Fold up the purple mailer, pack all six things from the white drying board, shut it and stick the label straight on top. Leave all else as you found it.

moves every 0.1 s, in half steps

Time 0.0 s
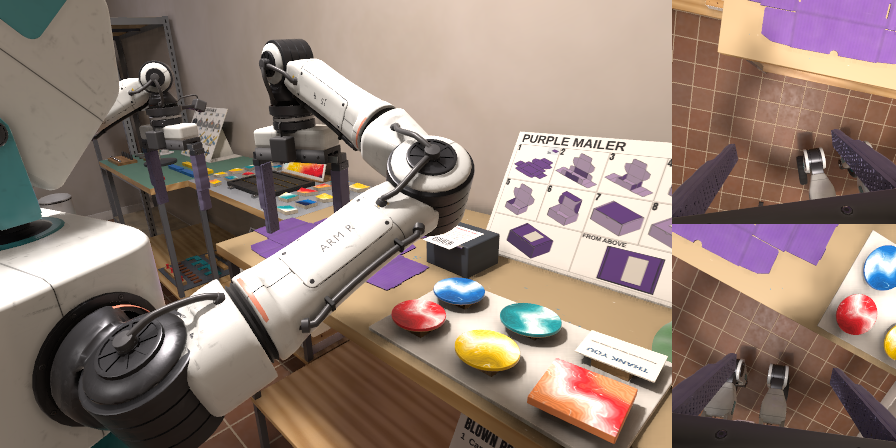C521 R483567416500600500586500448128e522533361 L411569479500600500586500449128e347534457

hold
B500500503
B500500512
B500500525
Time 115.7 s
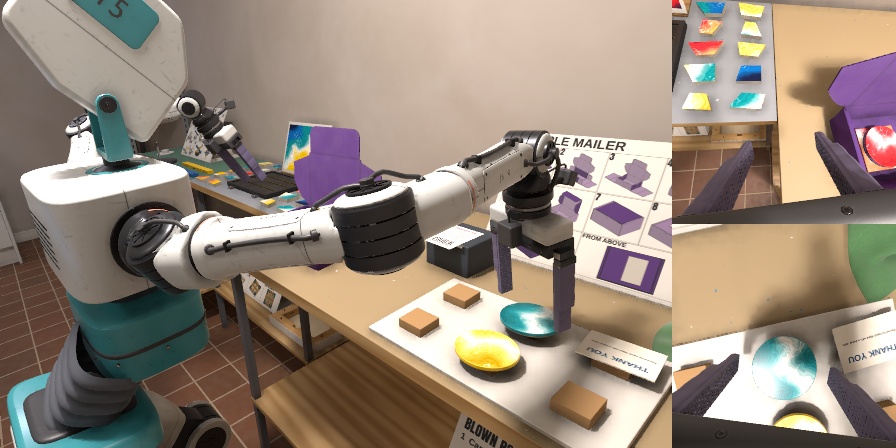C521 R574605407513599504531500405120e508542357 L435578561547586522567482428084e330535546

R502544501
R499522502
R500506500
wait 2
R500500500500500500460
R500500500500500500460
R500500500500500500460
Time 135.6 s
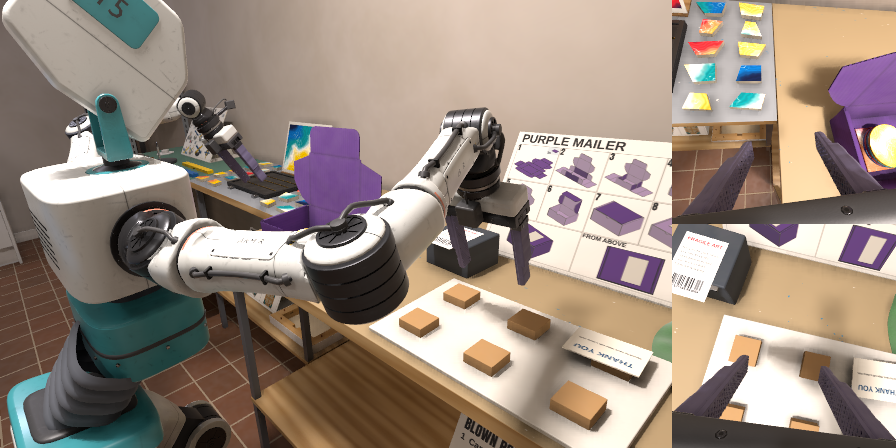C521 R559590420526594523569499428095e501546343 L435578561547586522567482428084e330535546

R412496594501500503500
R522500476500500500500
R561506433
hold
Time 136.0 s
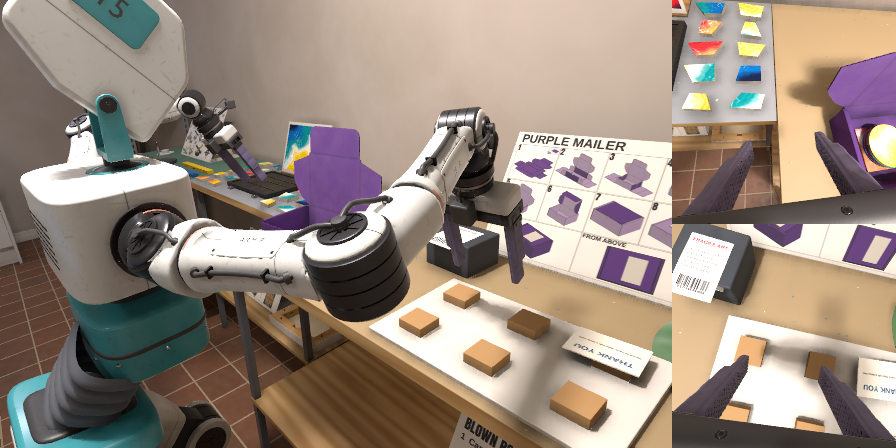C521 R559590419525594524569500428095e501546344 L436577560547586522567482428084e330535546

hold
hold
R537508463497500501527
R573512429496502505500
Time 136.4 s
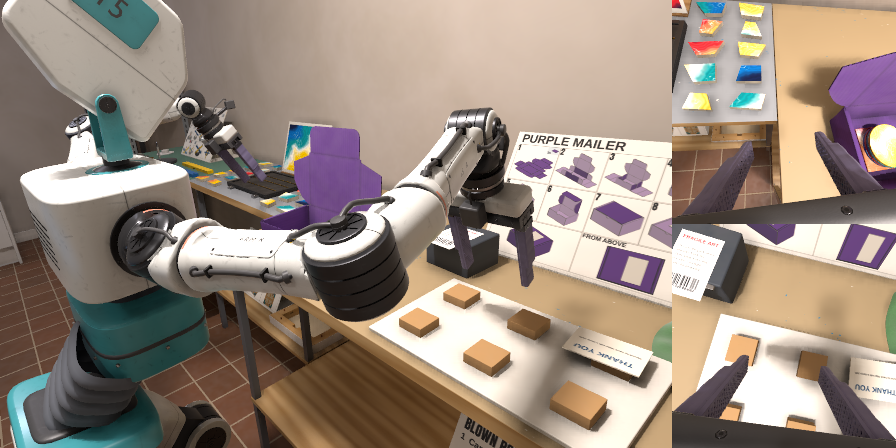C521 R564591414524594522569499427095e501546344 L435578561547586522567482428084e330535546

R583512415496502507500
R581512416494500505500
R581512416494502505500
R583514417494502505500
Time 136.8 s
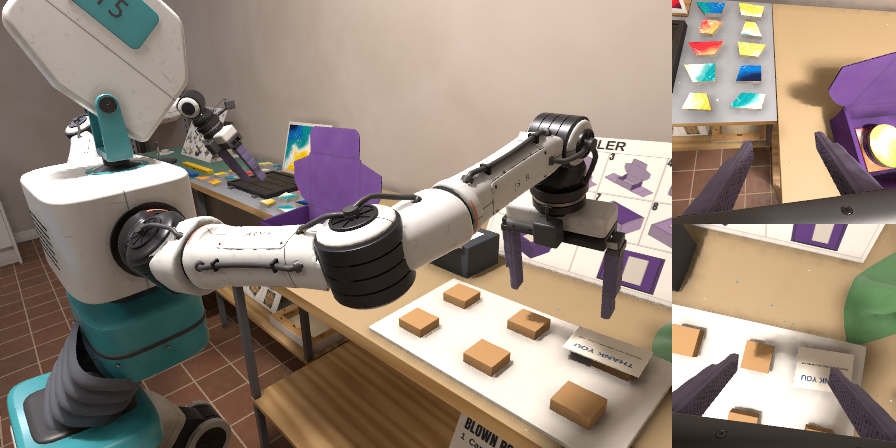C521 R582593396519596519568501427122e504545347 L435578561547586522567482428084e330535546

R573526427495502503500e525484546
R558536441495502503500
R536524465
hold
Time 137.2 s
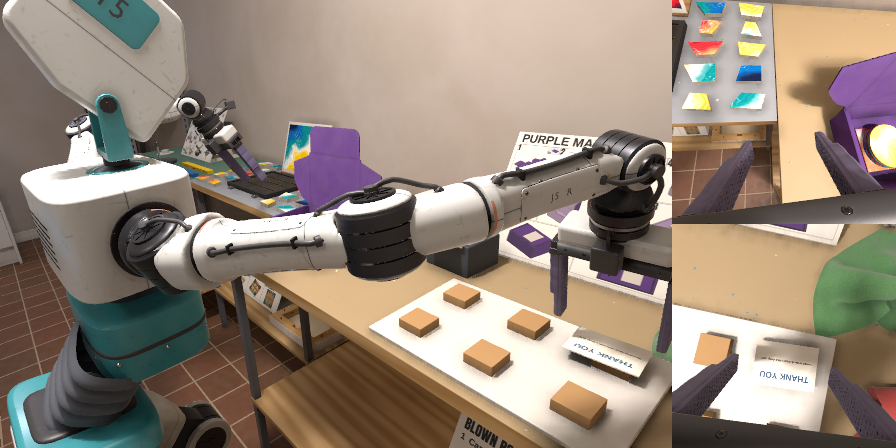C521 R592599385517597517568501426122e508544357 L435578561547586522567482428084e330535546

R503500499
R500500500499500497500
hold
hold
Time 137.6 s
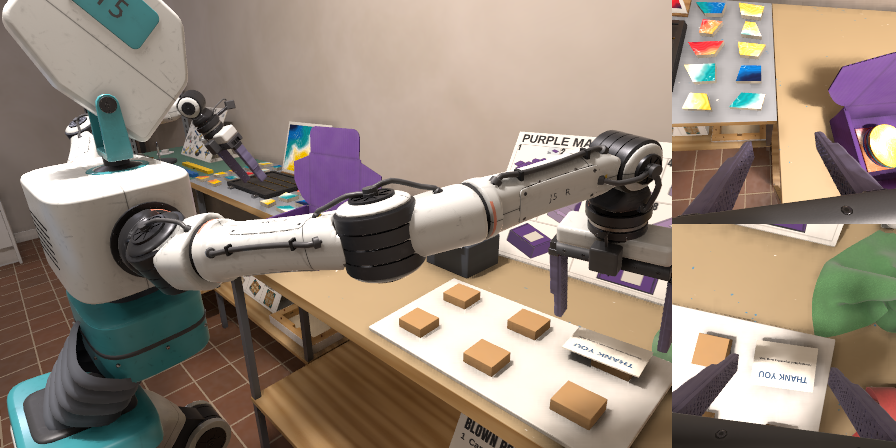C521 R592599385518597516568500427122e508544356 L435578561547586522567482428084e330535546

R503526499
R504552499500498500500
R503554499
R500540500
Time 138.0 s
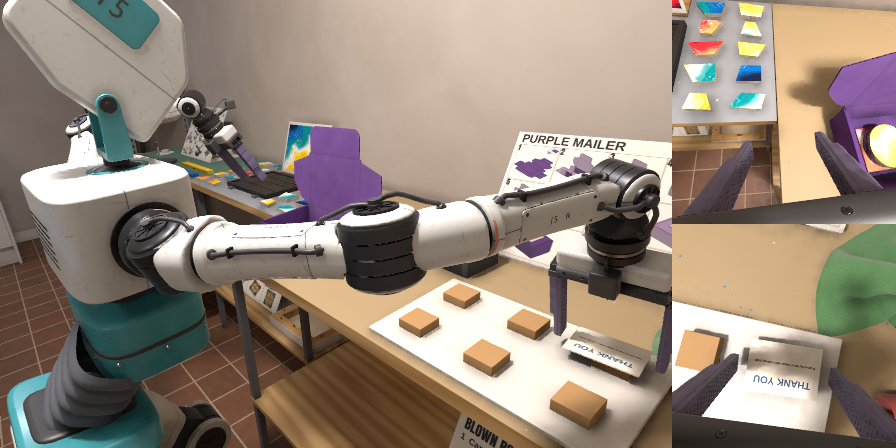C521 R593608385518597516568500427122e508547356 L435578561547586522567482428084e330535546

R499520502
R500506500
hold
hold
R500500500500500500473
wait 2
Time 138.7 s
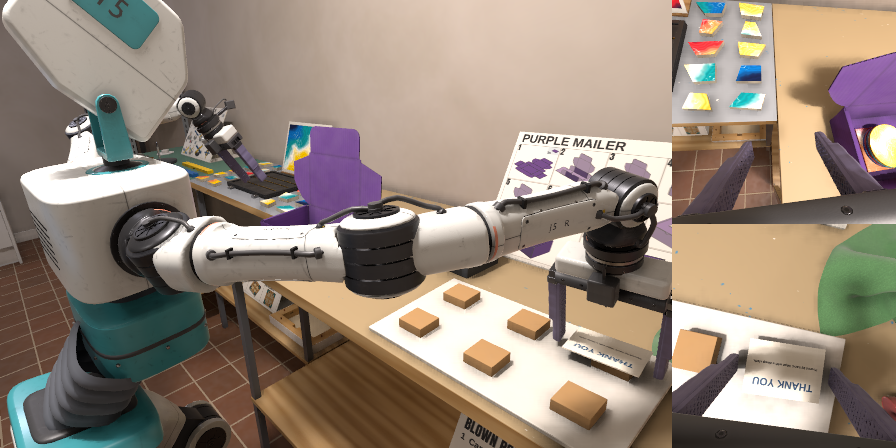C521 R593610385518597516568500427122e508548355 L435578561547586522567482428084e330535546

hold
hold
hold
R500492500
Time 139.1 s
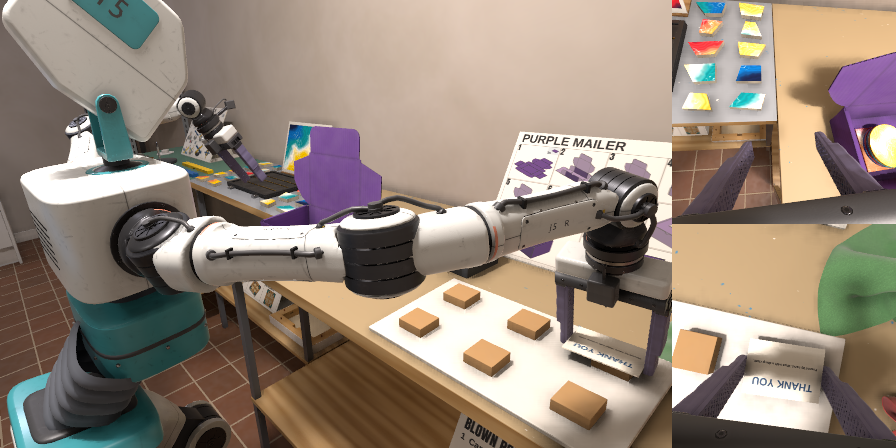C521 R593610385518597516568500427099e508548355 L435578561547586522567482428084e330535546

R499454502
R493414508
R466416535e490466491
R440440565
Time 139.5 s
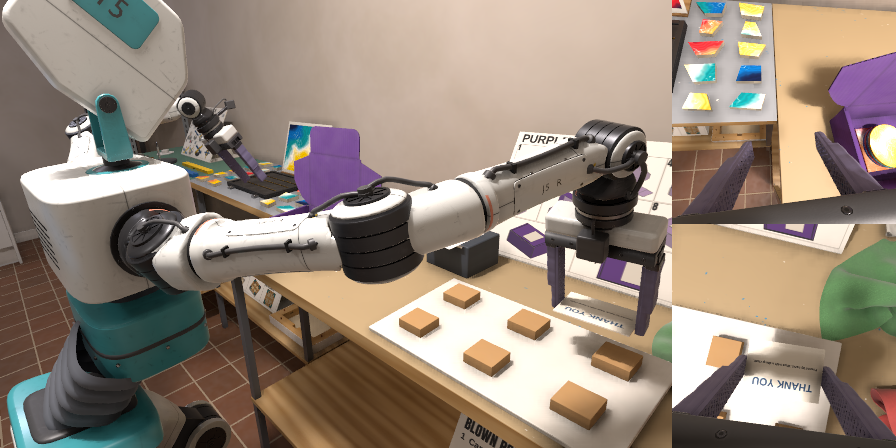C521 R588594391519597516568499427099e507543354 L435578561547586522567482428084e330535546

R422468580
R413488590
R409496595
R409496597
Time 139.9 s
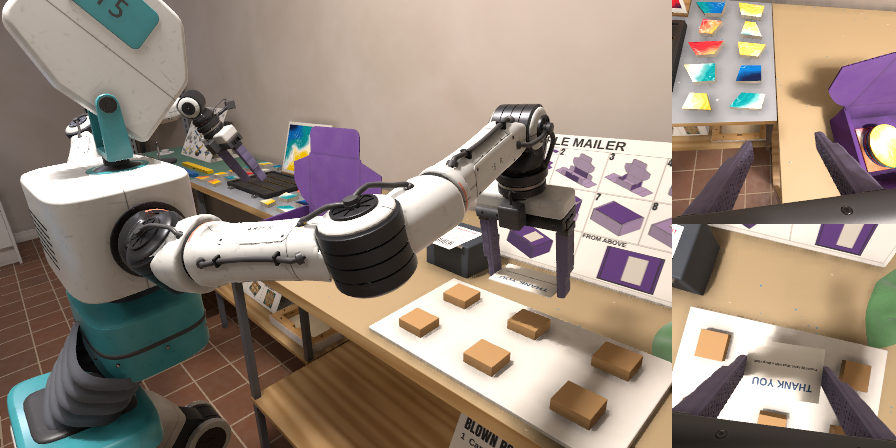C521 R569591411519597516568498427099e504543349 L435578561547586522567482428084e330535546

R409496597e501486509
R409498595e506478521
R409496597501500503500e509474530
R409496597
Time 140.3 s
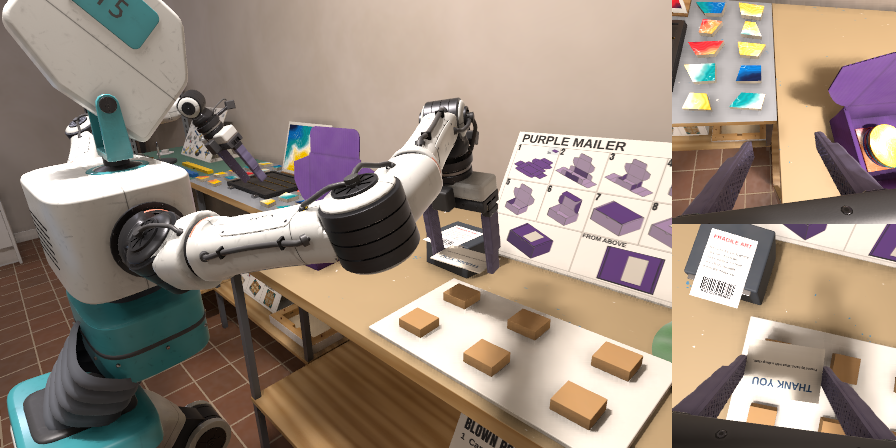C521 R552590429519597516568499427099e505539353 L435578561547586522567482428084e330535546

R409496597
R407498597
R409496595e511462566
R409496595e506456575
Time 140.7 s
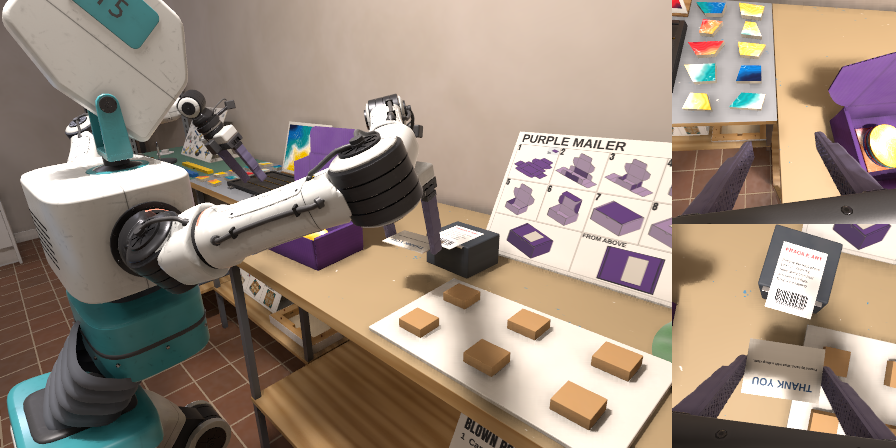C521 R530589453519597516568499427099e508532366 L435578561547586522567482428084e330535546

R409494595e503460583
R409494595e499464590
R411496596e493466596
R413496596e485468600
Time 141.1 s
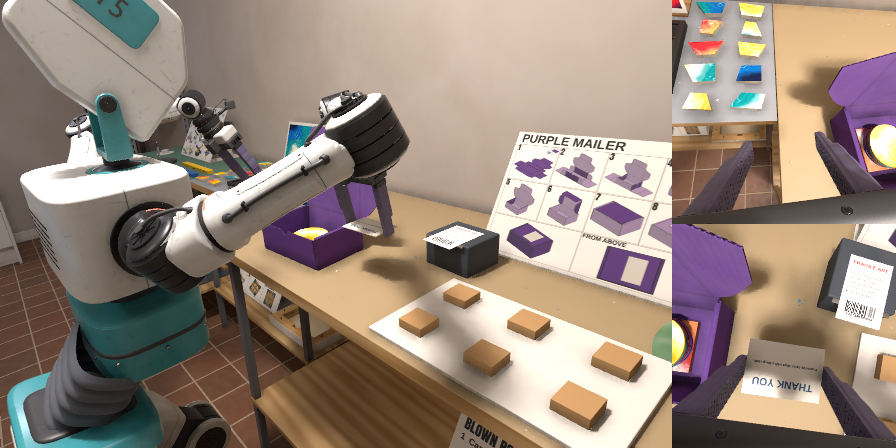C521 R510588474518597516568499427099e508523386 L435578561547586522567482428084e330535546

R413496596e478474602
R415496597e469478606
R415496597502500501500e461484605
R414498599e454490605
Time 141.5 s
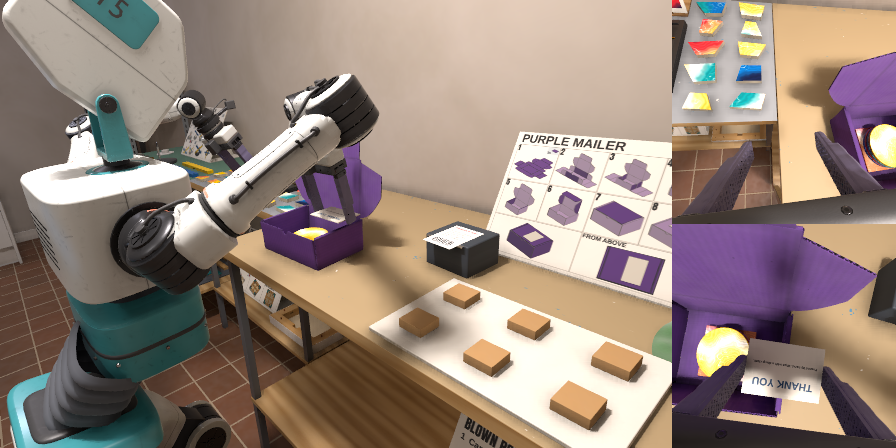C521 R491587496518597516568499426099e501518410 L435578561547586522567482428084e330535546

R416502599e447496603
R423512593e445506596
R447548563e466520567
R473582531
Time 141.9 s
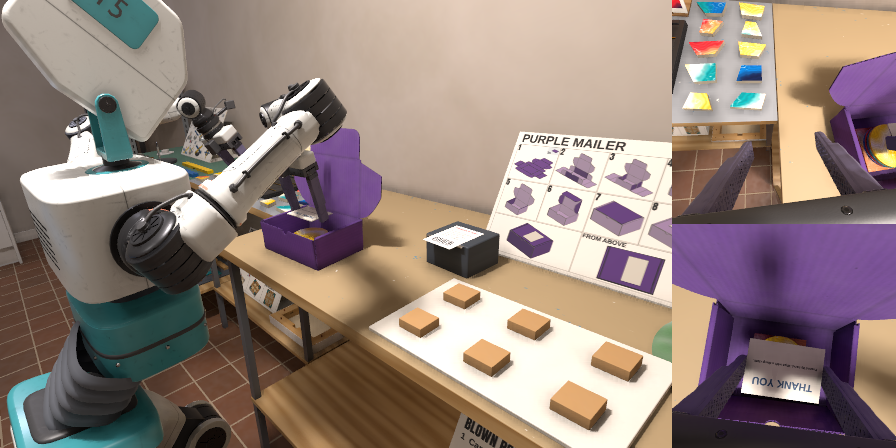C521 R476594513518597516568499426099e490519431 L435578561547586522567482428084e330535546

R492582512
R499564502
R503534499
hold
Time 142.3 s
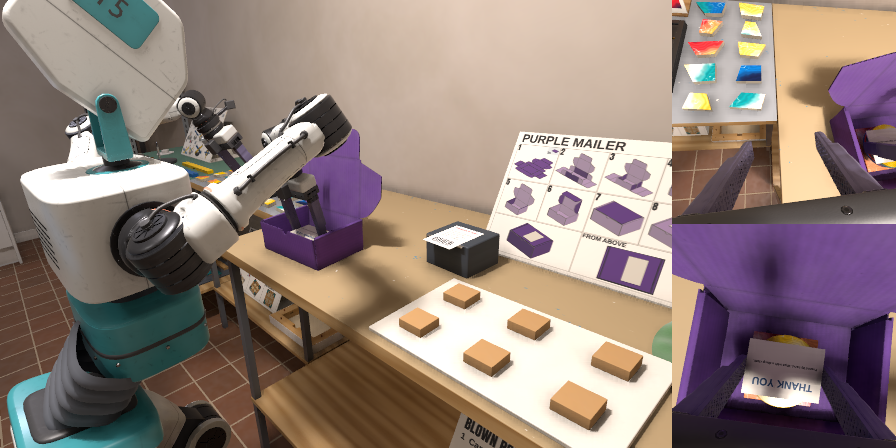C521 R476606514518597517568500427099e492525434 L435578561547586522567482428084e330535546

hold
hold
R500500500500500500514
hold
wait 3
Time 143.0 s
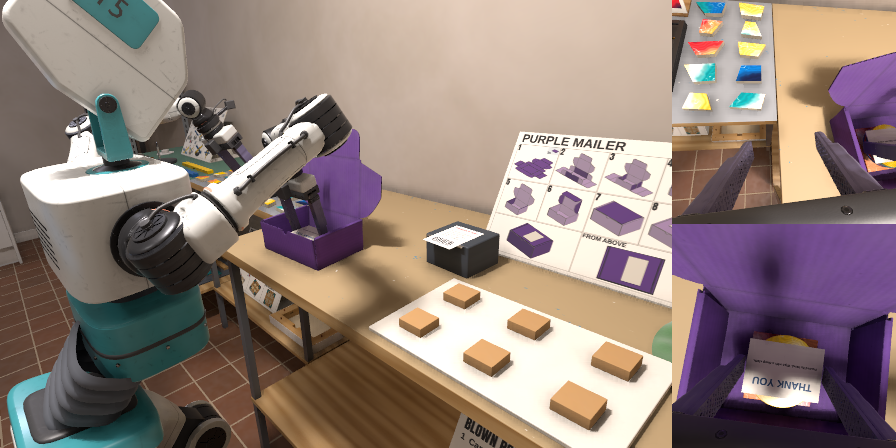C521 R476606514518597517568500427114e492525434 L435578561547586522567482428084e330535546

hold
R500492500499498502500
R503450497494490505500
R508404494488480505500e491472489 L503498499500502500500
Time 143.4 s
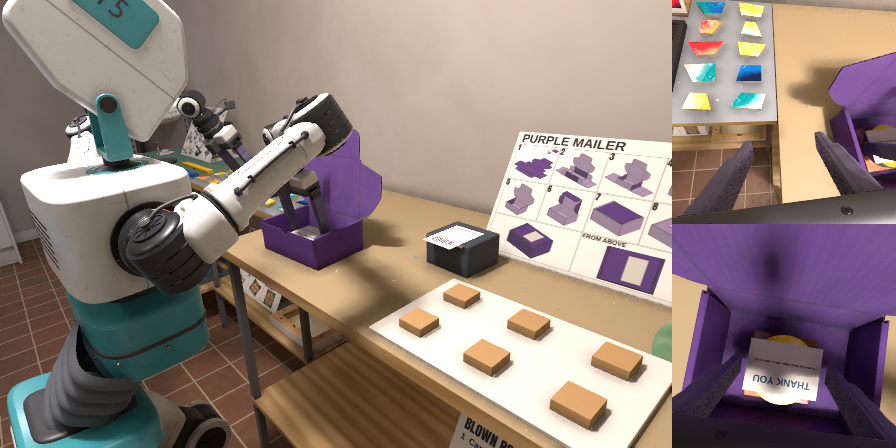C521 R476601513516598515570500429113e492524433 L435578561547586522567482428084e330535546

R516386488488470505500e490466486 L508488496505514506500
R523392480488462505500e495474482 L513478493507530511500
R536412473491456501500e506482475 L521468488509542518500
R541430469494452498500 L525462487512550521500
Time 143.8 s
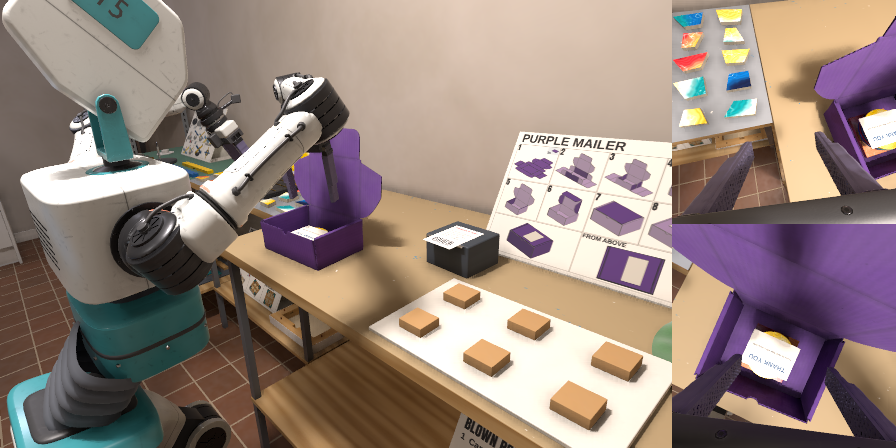C521 R482578509510599511587497452113e491518429 L438573560544588517552490415084e335530547

R546442468497454497500 L527460488513552519500
R543450470499454496500 L527462488513552519500
R542456473499452496500 L527464488513554519500
R545462476497452497500 L531468487511554518500e563466493
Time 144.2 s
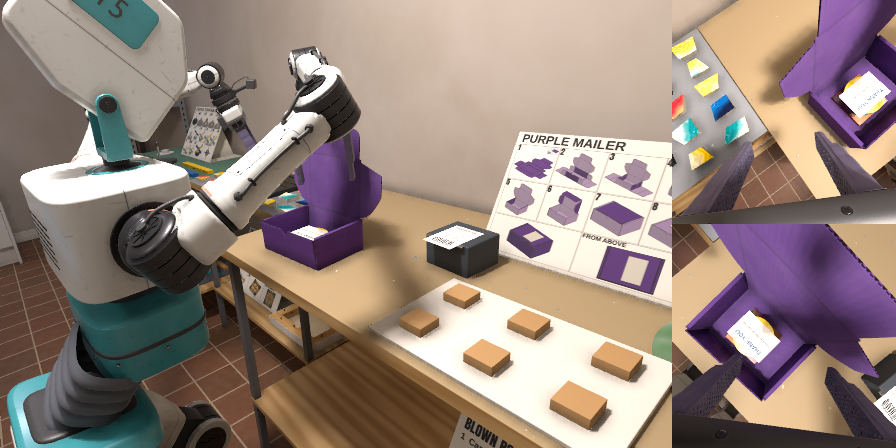C521 R491566502508599513599494486113e496517421 L444564557536593509514505401084e348523547

R546470481497452497500 L533472487511554518500
R545476485497452497500 L537478489511556518500
R543482488497450497500e504504495 L541486490509556518500
R544488495499448497500e503504499 L545490491508556515500
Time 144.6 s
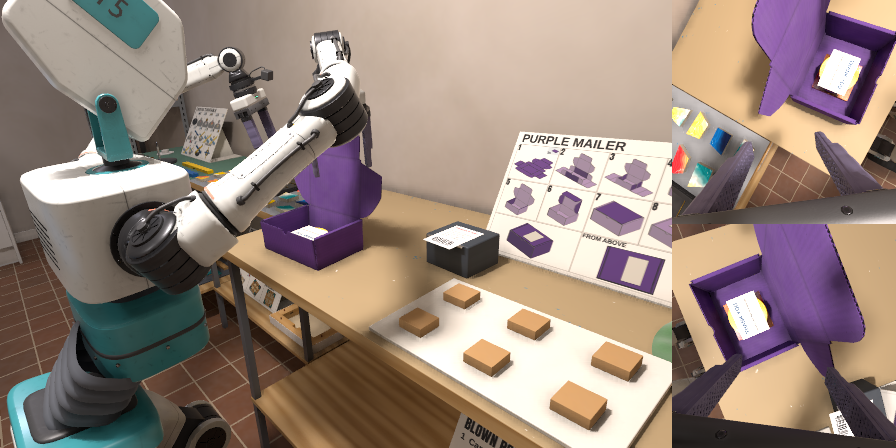C521 R501560499504599513597493524113e498518419 L452559554525597503470511405084e365518544

R547494498497448497500 L547494490506556514500
R546502500497448495500 L549502490506554514500
R541518502499452497500 L547520492505548512500
R535534503499460497500 L540536492503540509500e555510486
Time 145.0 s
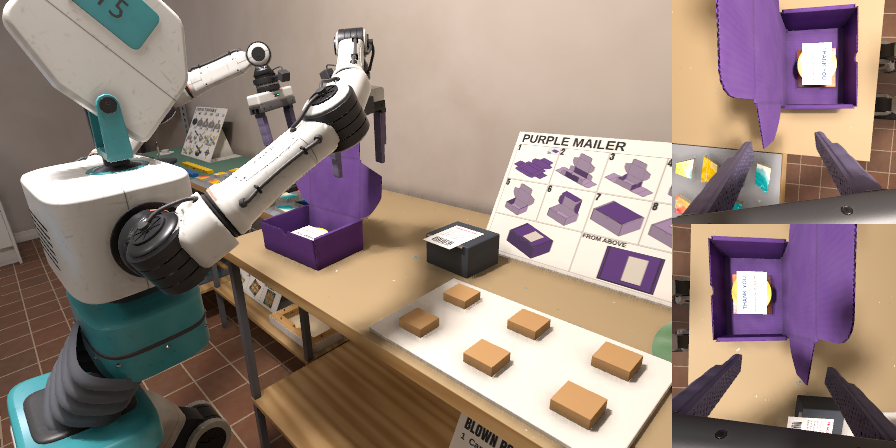C521 R511561498501599513580492559113e499522421 L463560552514599498434508425084e383519540

R521554507499478497500 L526554496503522505500e525514500
R506560508501492498500 L513562498502508501500e500522513
R500540506 L504542501
hold
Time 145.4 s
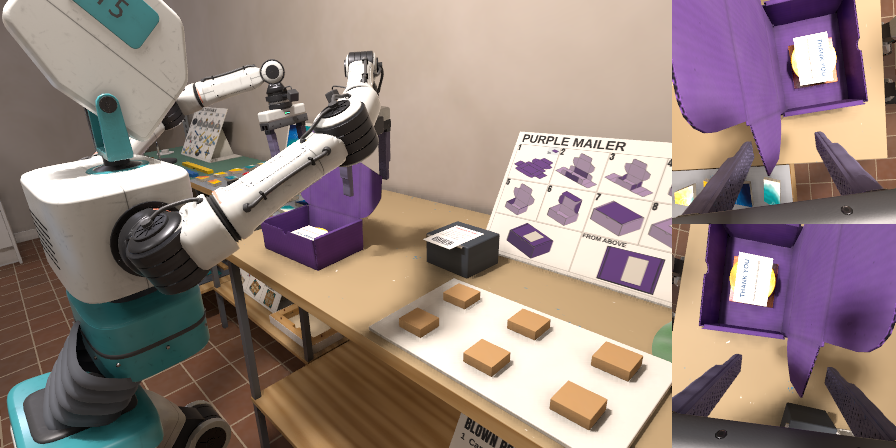C521 R514572500500599512573491568113e502527420 L466572551511599498426507433084e386522541

hold
hold
R500500500
R500500500500500500460 L500500500500498500460
R500500500500500500460 L500500500500500500460
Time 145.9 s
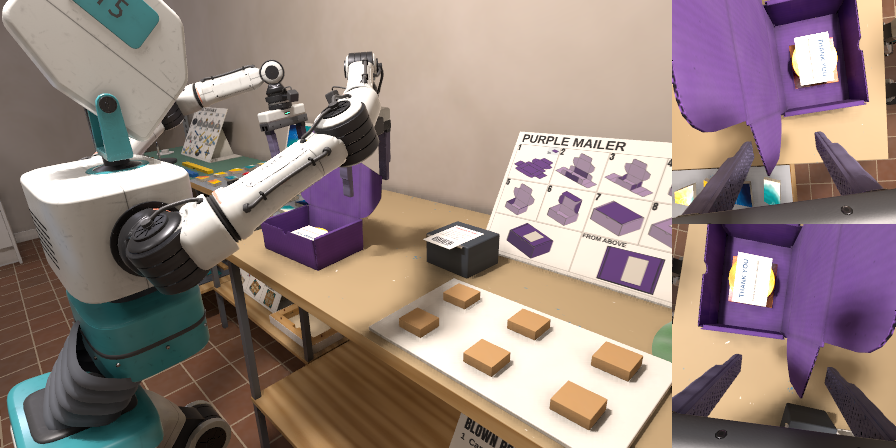C521 R514572500501599513573491567113e502527420 L466571551512599498426508433084e386522541

R500500500500500500460 L500500500500500500460
hold
R500500500500500500460
R500500500500500500460 L500500500500500500460
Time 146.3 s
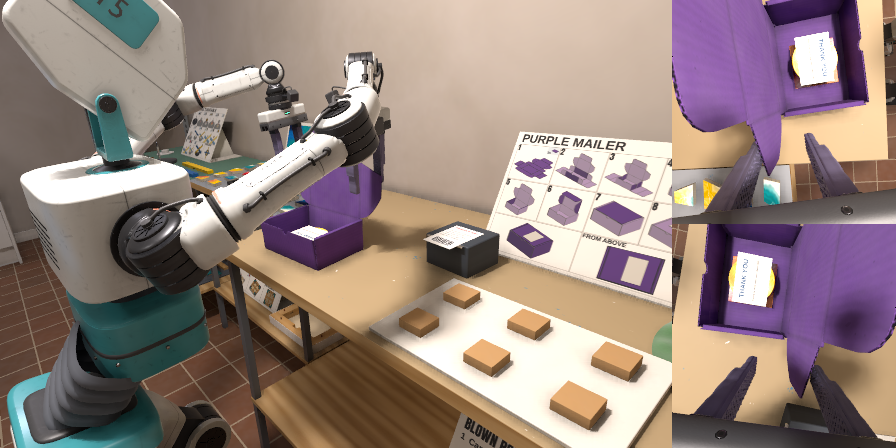C521 R514572500501599513573491567073e502527420 L466571551512599498426508433057e386522541

R500500500500500500460 L500500500500500500460
R500500500500500500460 L500500500500500500460
R500500500500500500460 L500500500500500500460
R500500500500500500467 L500500500500500500477
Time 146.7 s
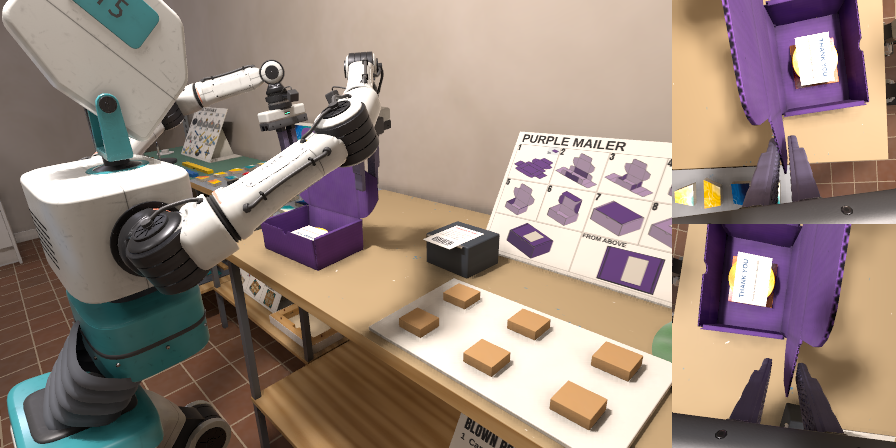C521 R514572500501599513573491567033e502527420 L467571551512599498426508433003e386522541

hold
hold
hold
hold
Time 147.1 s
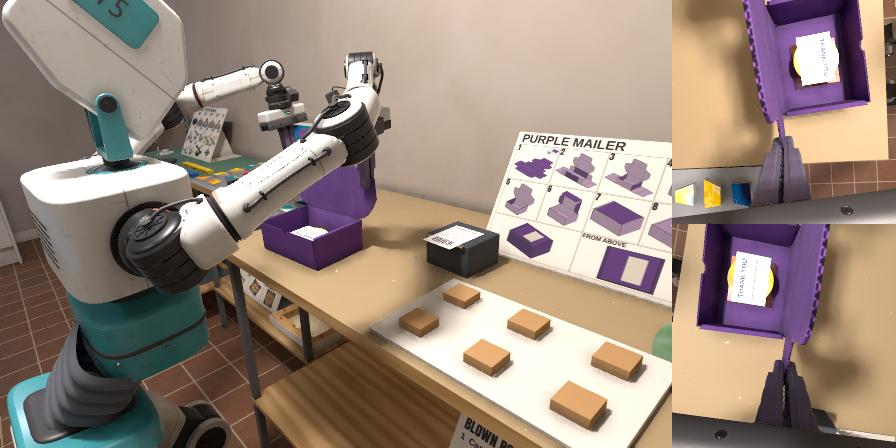C521 R514572500501599512573491567002e502527420 L467571551512599498426508433002e386522541

R500500500500500500500
hold
R492502498502516501500 L495502494498484499500
R482502490506546500500 L488504484499454496500
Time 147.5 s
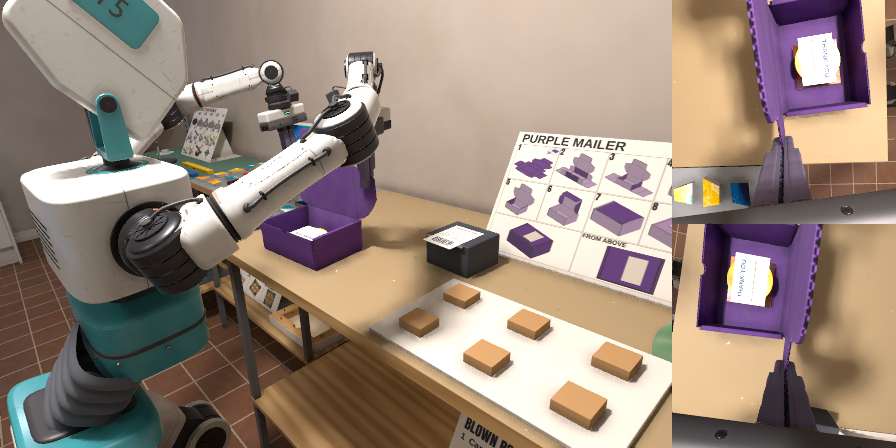C521 R513572499501599513577491563002e502527420 L466571551513599499430508429002e385522541

R473504487508568500500e511484459 L485504474498432493500e461482504
R470504489510574503500e505480464 L486506472496426492500e465478499
R469504492510574503500e501482475 L489506469494426492500e472480495
R470506497511574504500e497484482 L493506468494426492500e479480493
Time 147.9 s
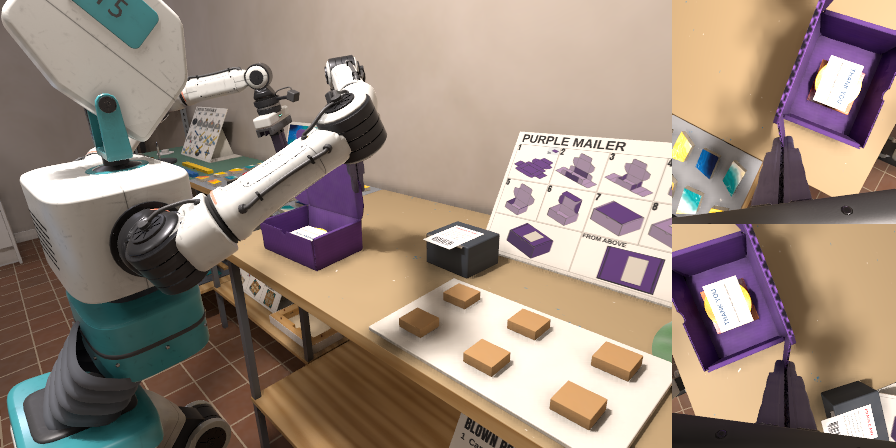C521 R507573496508598518598489514002e504524411 L463572545519598506477511403002e376518542

R468506501511574504500e493482487 L498506468495428490500e487480489
R468506502513572504500e491480495 L499506468493428489500e492478487
R469506505513572504500e490480499 L502506467493428487500e497476484
R472506510516572503500e486480504 L506508468494428486500e502474482
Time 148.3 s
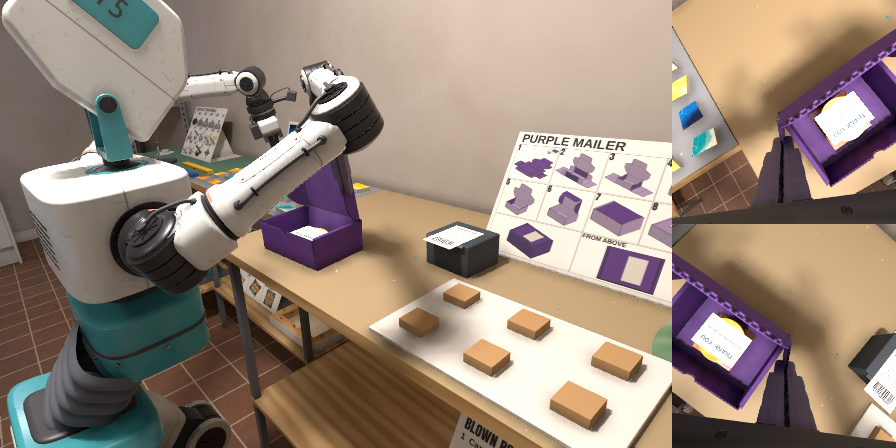C521 R501574497517596520591493459002e502519410 L462573539522596515533507406002e373513539

R472510508521566500500e487480500 L506510468495434482500e495476482
R472514504525558495500e488478490 L501514469501444475500e486476483
R474524496533542483500 L493524470512460468500e471474485
R476534484537520470500 L483536474525480462500e461474484
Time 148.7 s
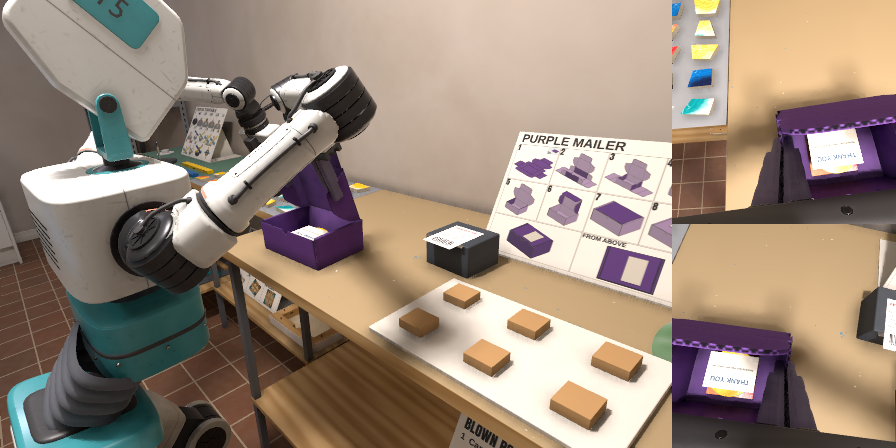C521 R495577497533590530565501424002e500514407 L462576533533589530570499428002e369507535

R477542478538506459500 L476542476534494458500e470478482
R479546479537502457500 L475546480535498461500
R484536484529500467500 L483538482529500469500
R492518491516500484500 L491520489511500485500
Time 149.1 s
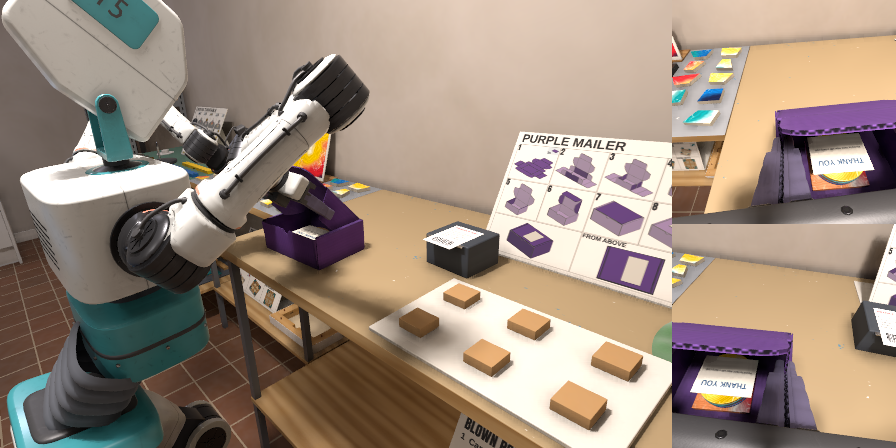C521 R490586493557564552565503424002e497511407 L458585528556564552570497429002e369503532

hold
hold
L501502498497502501500
hold
hold
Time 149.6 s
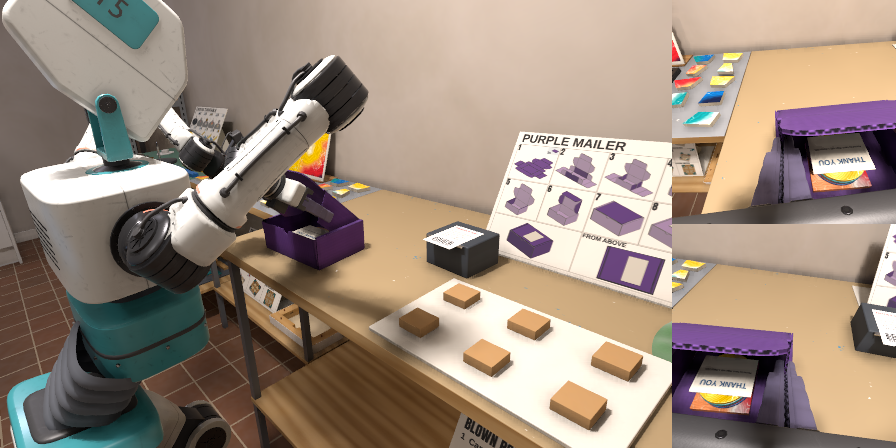C521 R490586493557563552565504424002e497511408 L457586528557563553570496429002e370503532

R500500500500502500534 L501502498497500501534
hold
hold
R500500500500500500500 L501502498497502501500
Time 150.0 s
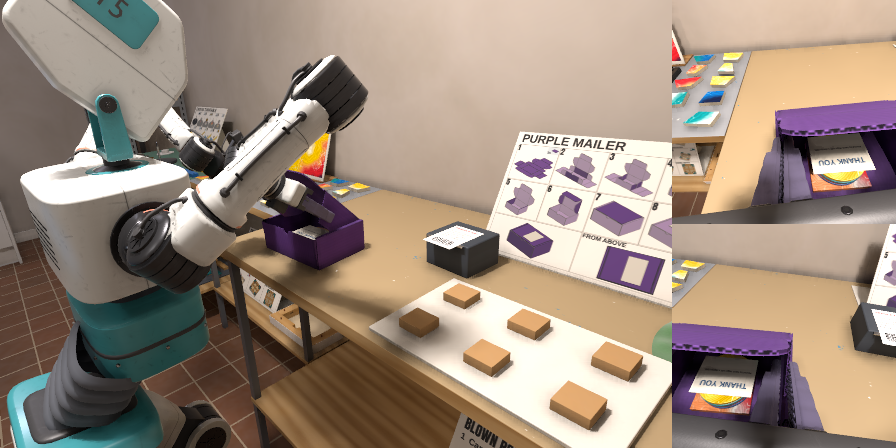C521 R490586493558563552565504424020e497511408 L457586528557563553570496429002e370503532

hold
hold
hold
hold
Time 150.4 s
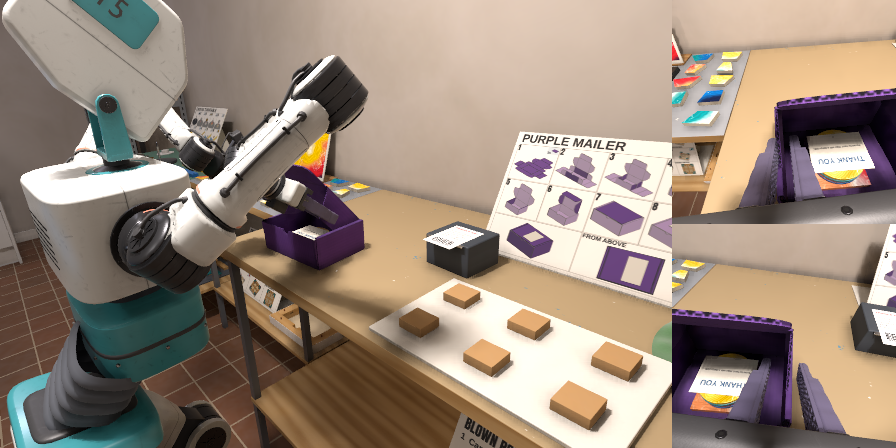C521 R490587493558563552565504424036e497511408 L457586527557563552570496429027e370503532

hold
hold
R495496496500496506500 L495494496494504500500
R485486487499486516500 L485486487483514501500e430528535
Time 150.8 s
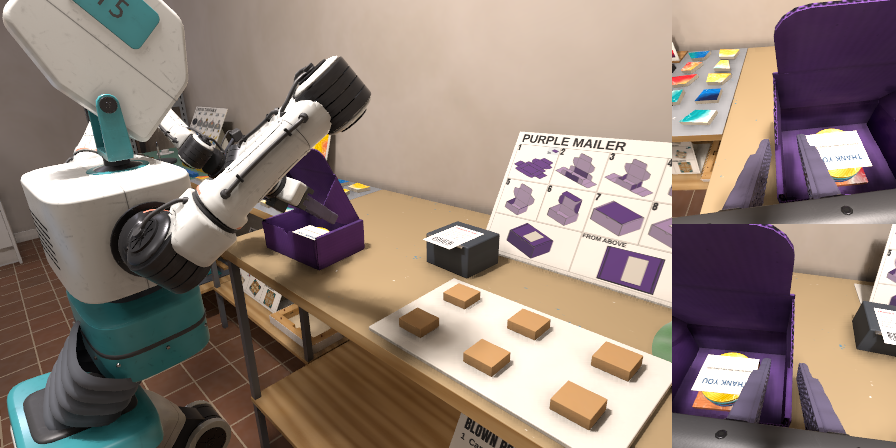C521 R489586493556564553566505425036e498512407 L457586527557565550569495428036e367504533

R479478481501480523500 L478480483475520500500e401546547
R479478479500480525500 L476478482472520502500e399554540
R490478478499484523500 L478478489466518502500e406572538
R509474478498492518500 L478480504456510501500e410582534
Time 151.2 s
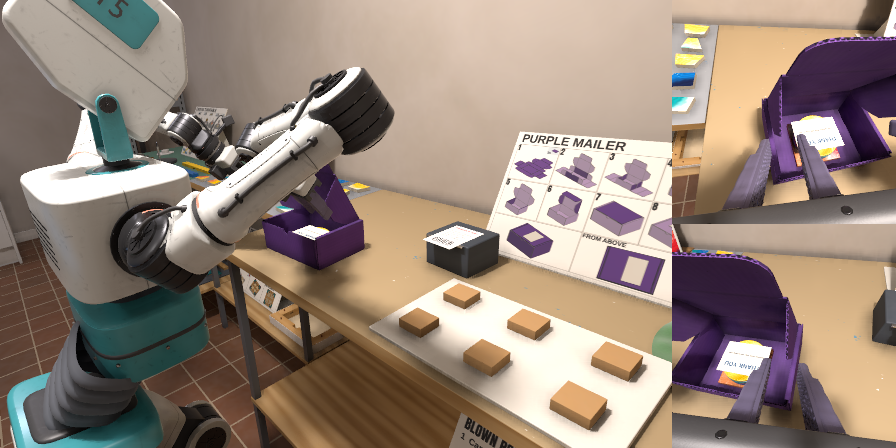C521 R486580487534572560574519435036e503515388 L452580524563575522558475422036e346516542

R523472480498500514500 L476482516448504500500
R532476477494504511500 L479482521443502501500
R538478478495506509500 L480482523442500503500
R540478479494506506500 L480482523442500503500
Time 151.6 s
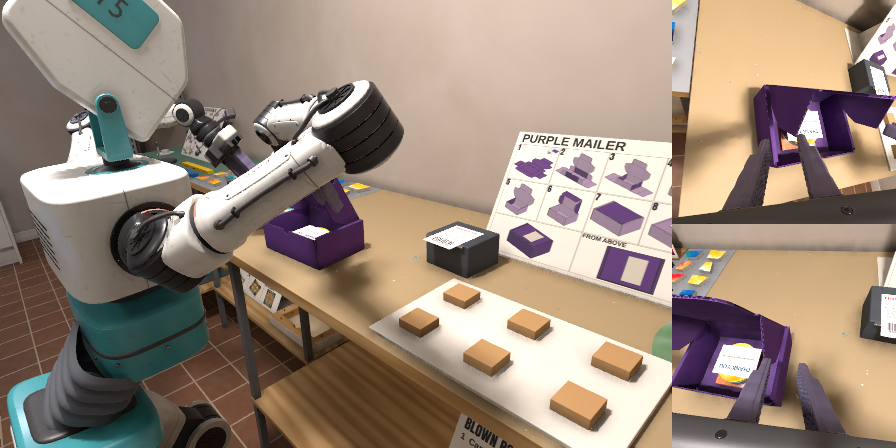C521 R492576483530576557571522433036e505519377 L447576528562578493557448437036e332532546

R543480478491504501500 L483478520441500502500
R546486479489498494500 L486478517441500502500
R554496481485492483500 L493478510442498503500
R560506481479484468500e496492501 L498476506447498502500
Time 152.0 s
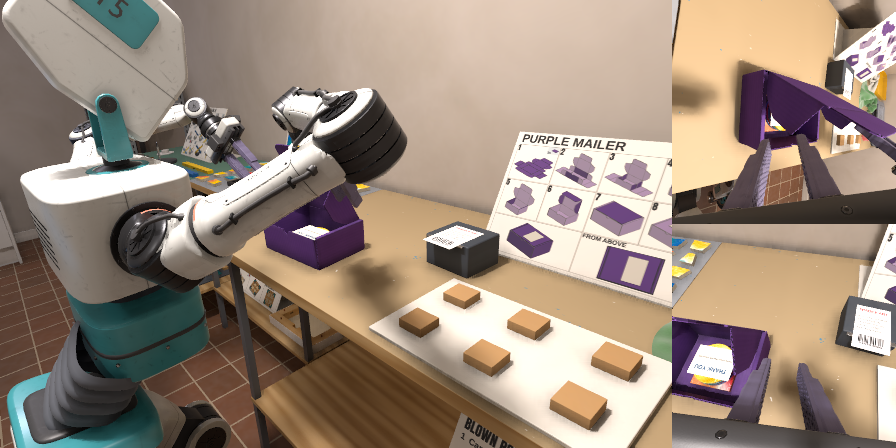C521 R504573478534580550574509434036e505521373 L444571532561566456559425470036e330539548

R562510484476478457500 L501478503451500501500
R561512486477476453500 L504480499455500503500
R559516487477474453500 L507480498458498501500e516518509
R555516484477474453500 L508480496460498502500e517528512
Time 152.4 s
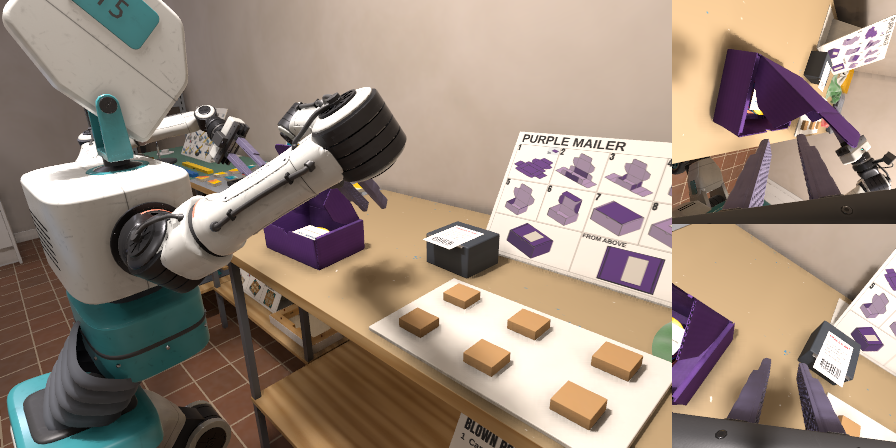C521 R518576474552573544582471451036e505520373 L445566532561548437560420497036e334543550

R549516484477474453500 L508480496460500502500e515532511
R545518483477474453500 L509480497460500502500e519538512
R545522478476476455500 L509480499458498501500e515554511
R541522477476476455500 L508480500458498499500e515568511
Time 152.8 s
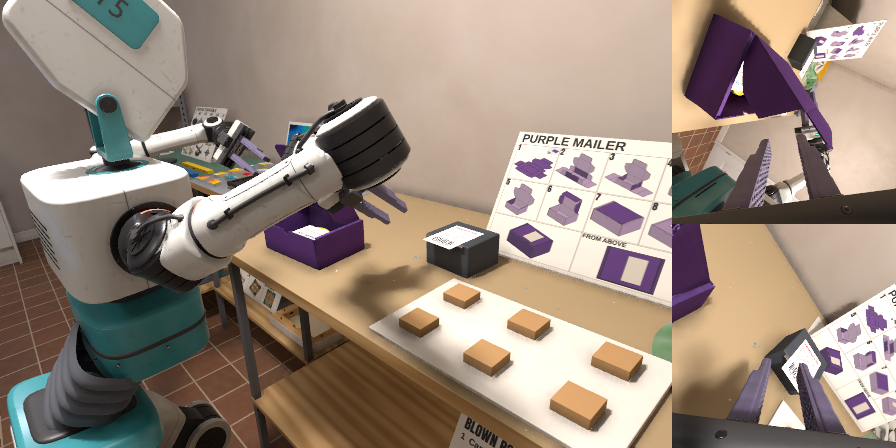C521 R528580470567559544573436476036e506522371 L447561532560527425561424522036e338552553

R535524475477474453500e518550476 L506478500460500500500e517574505
R531526474477474453500e525580466 L508478500460500502500e519576500
R532526472476474455500e518586455 L508478502460498502500e517576499
R530526472477474453500e507586445 L507480504460498500500e514570494
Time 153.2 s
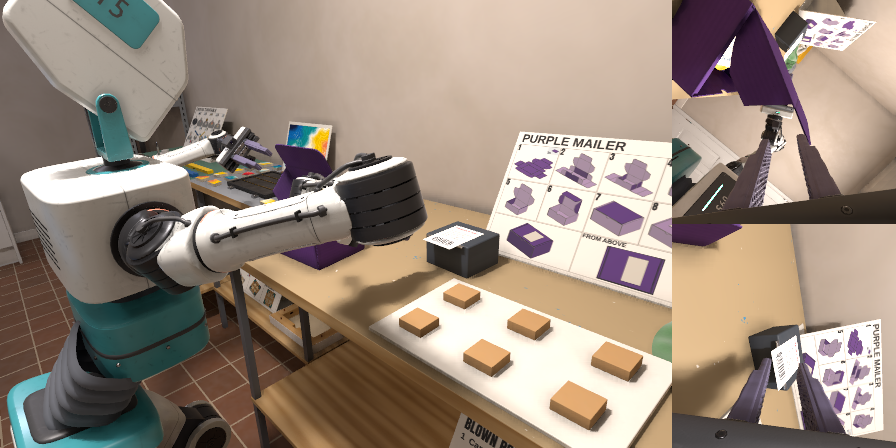C521 R535586464576543549548412503036e509537364 L449557532561504421562436545036e341568553

R529532475480476456500e498578447 L507480504463500499500e515562492
R529546486484480465500e495564463 L508482502468500501500e514556490
R525546495488488477500e498546480 L504488501479500502500e509536492
R511526497495494490500 L502494501490500499500e502518494
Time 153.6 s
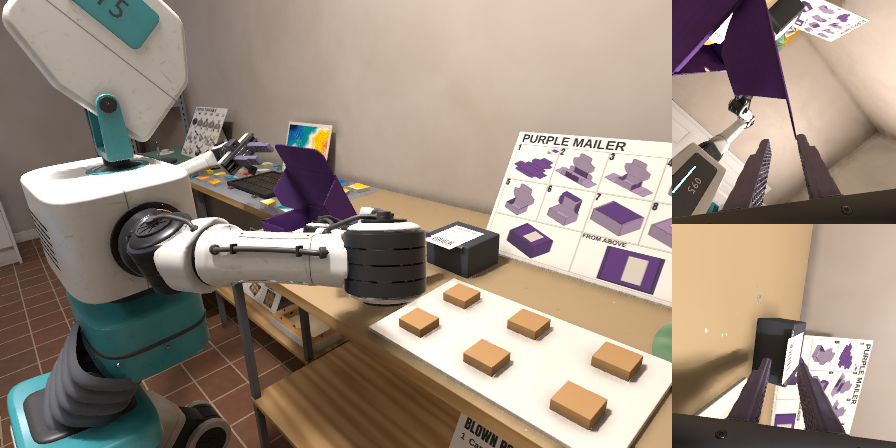C521 R540595461577531555526405518036e509551356 L450554533561488422562446557036e344579551

L500498500
R500498500 L500500500500500500500
L500502500
L508496500497500503500
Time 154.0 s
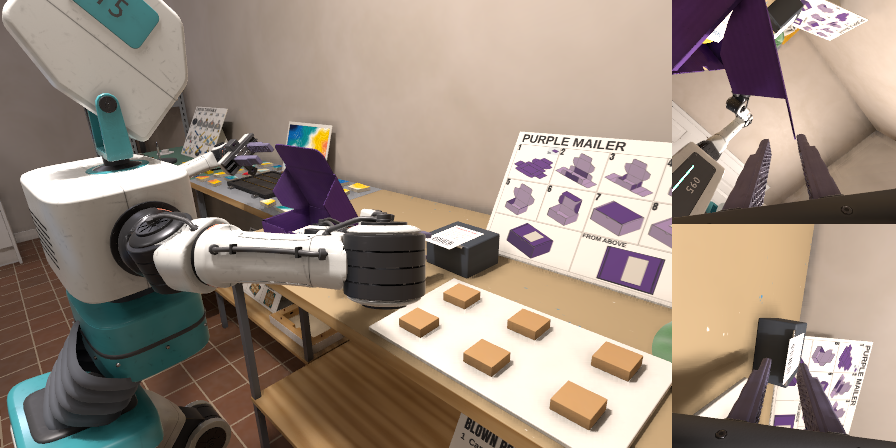C521 R540595461577531555525405518036e509552355 L450553533561488422562447557036e344580551

L525488500490498512500e518506502
L538486491487496515500e527516500
L539490477e528524496
L537496468497500503500e531524495
